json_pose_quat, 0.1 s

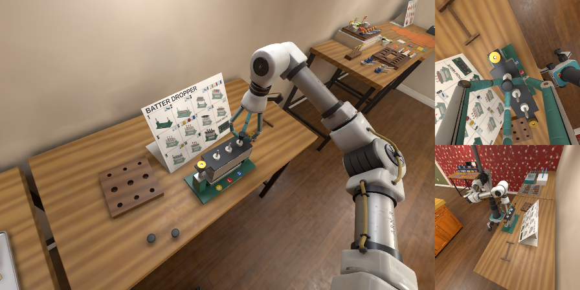R 474 -564 1090, 1 -1 -100, -40 92 -1, 21, tips 0 -17 198, 14 8 198, -15 8 198. Base. Camera 266 -92 1627, 34 -53 -78, -73 -67 13
{"arm": {"position": [0.474, -0.564, 1.090], "rotation": [0.007, -0.203, 0.979, -0.005], "gripper": 0.021, "thumb": [0.000, -0.017, 0.198], "index": [0.014, 0.008, 0.198], "middle": [-0.015, 0.008, 0.198]}, "base": [0.000, 0.000, 0.000]}

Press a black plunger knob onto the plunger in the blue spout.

{"arm": {"position": [0.474, -0.565, 1.077], "rotation": [0.001, -0.203, 0.979, -0.003], "gripper": 0.006, "thumb": [0.000, -0.003, 0.194], "index": [-0.005, -0.004, 0.190], "middle": [0.005, -0.003, 0.190]}}
